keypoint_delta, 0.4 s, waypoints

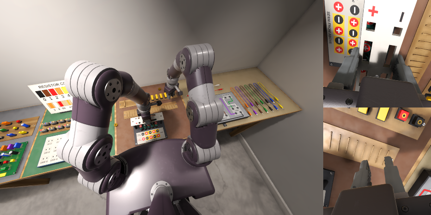R 64 639 493, -1 100 4, 72 -1 69, 25. L -94 635 304, -1 100 0, -23 0 97, 55. Base. Camera 746, 0 85 52, 100 0 0

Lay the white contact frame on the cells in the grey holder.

R448534591487498537506498507 L501502497504501490499501509 B500500500
